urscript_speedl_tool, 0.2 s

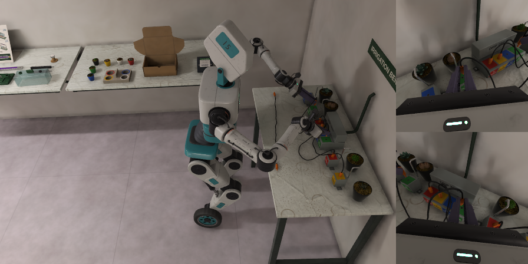R 633 1306 1269, 74 60 30, 38 0 -93, 12. L 634 1308 1539, 78 53 -32, -38 0 -93, 12. Base. Camera 1426, -4 71 71, 100 6 0

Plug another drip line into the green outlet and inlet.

speedl(in_tool([-0.019, 0.010, 0.019, 0.00, 0.00, 0.00]), a=5) # right
rq_move(255) # right
speedl(in_tool([-0.024, -0.014, 0.017, 0.00, 0.00, 0.00]), a=5) # left
rq_move(255) # left
set_base([0.000, 0.000, 0.00])
